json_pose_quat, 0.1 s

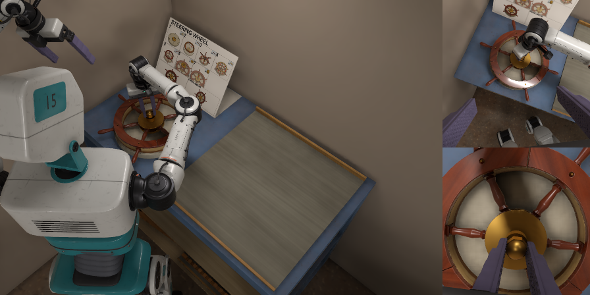R 578 -107 105, 0 0 -100, -30 95 0, 30. L 417 52 529, 27 -25 -93, -23 -95 19, 128. Base. Camera -511 -426 1311, 60 1 -80, 2 -100 0
{"right": {"position": [0.578, -0.107, 0.105], "rotation": [0.001, 0.153, -0.988, 0.000], "gripper": 0.030}, "left": {"position": [0.417, 0.052, 0.529], "rotation": [0.111, 0.977, -0.102, 0.150], "gripper": 0.128}, "base": [0.000, 0.000, 0.000]}

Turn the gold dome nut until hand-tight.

{"right": {"position": [0.578, -0.108, 0.105], "rotation": [0.001, 0.127, -0.992, 0.000], "gripper": 0.001}, "left": {"position": [0.417, 0.051, 0.529]}}
